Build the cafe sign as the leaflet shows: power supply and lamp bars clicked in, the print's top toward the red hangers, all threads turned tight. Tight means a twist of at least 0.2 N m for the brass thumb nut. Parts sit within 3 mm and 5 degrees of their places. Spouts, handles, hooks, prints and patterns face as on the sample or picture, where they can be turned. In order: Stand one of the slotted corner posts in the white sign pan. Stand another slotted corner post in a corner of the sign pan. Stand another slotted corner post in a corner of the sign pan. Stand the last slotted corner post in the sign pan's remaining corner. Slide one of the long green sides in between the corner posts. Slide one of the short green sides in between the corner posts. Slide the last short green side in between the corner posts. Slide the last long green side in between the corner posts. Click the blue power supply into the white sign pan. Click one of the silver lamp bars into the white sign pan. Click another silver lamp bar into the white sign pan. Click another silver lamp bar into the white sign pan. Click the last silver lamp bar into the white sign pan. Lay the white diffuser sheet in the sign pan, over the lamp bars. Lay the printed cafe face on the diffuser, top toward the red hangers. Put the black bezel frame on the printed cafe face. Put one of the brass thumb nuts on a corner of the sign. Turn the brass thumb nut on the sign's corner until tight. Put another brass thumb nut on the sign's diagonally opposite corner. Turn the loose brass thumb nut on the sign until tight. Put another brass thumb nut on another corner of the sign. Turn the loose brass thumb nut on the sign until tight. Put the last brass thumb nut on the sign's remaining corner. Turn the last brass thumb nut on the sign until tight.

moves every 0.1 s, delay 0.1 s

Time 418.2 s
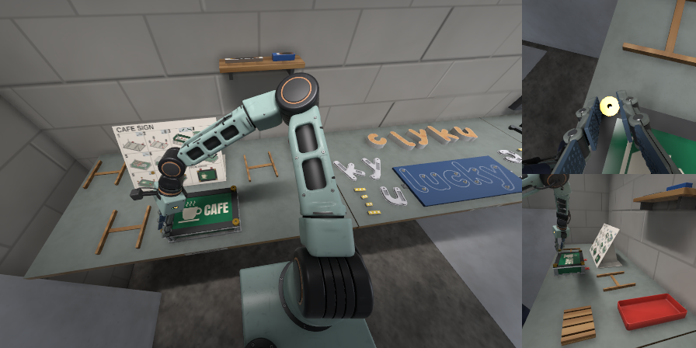C551 R413647308463588471437499578024e519551343 E492550

hold
hold
hold
R499503500
R499505500499500499500
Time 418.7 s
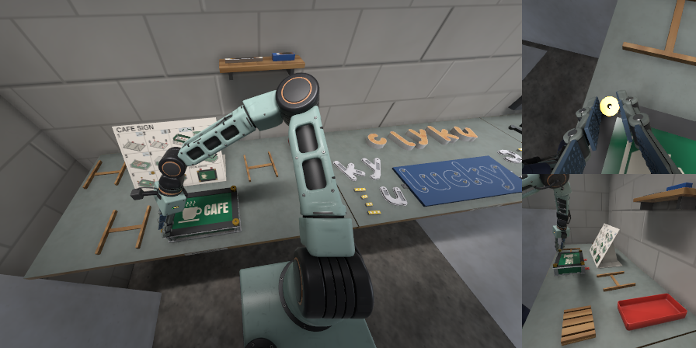C551 R414647308463588471437499578024e520551343 E492550

R500506500
R500505500
hold
R501505500
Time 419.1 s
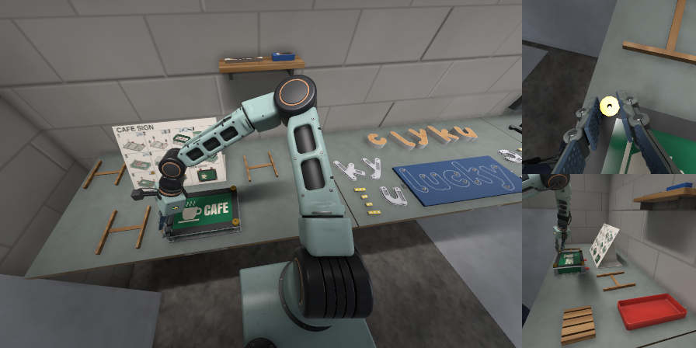C551 R413649308463588470437500578024e518552343 E492550

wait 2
R501504500
R501502500
R501499500
R501496500
R500495499
